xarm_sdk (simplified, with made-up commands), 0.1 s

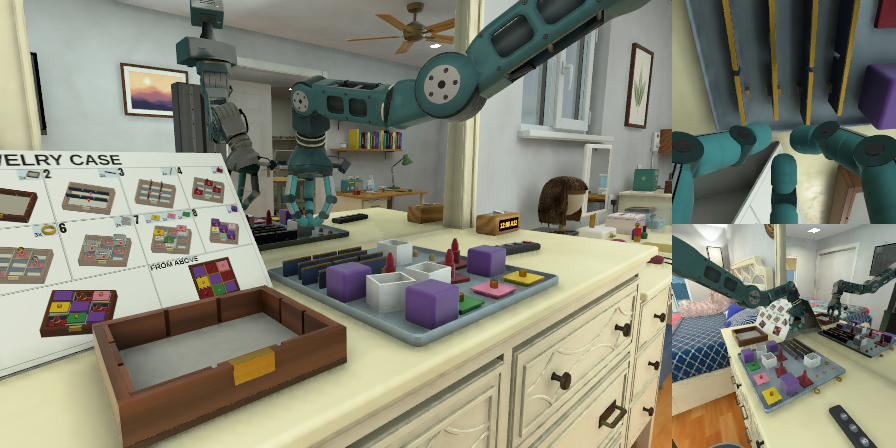R 638 170 126, -12 12 -99, -85 49 16, 14, tips 0 -19 151, 12 7 150, -12 7 150. Base. Camera -12 586 238, 79 -59 -15, -60 -80 -2
arm.set_servo_cartesian([638.2, 170.3, 125.9, 170.6, 2.4, -120.4])
arm.set_gripper_position(83)
arm.move_thumb(0.0, -18.8, 151.3)
arm.move_index(12.0, 6.9, 150.2)
arm.move_middle(-11.9, 6.9, 150.2)
base.move(0.0, 0.0, 0.0)

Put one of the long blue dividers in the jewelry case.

arm.set_servo_cartesian([654.4, 131.4, 114.6, 175.9, -0.9, -104.3])
arm.set_gripper_position(129)
arm.move_thumb(0.0, -19.7, 152.3)
arm.move_index(17.0, 9.6, 152.0)
arm.move_middle(-17.0, 9.6, 152.0)
base.move(0.1, 0.0, 0.0)
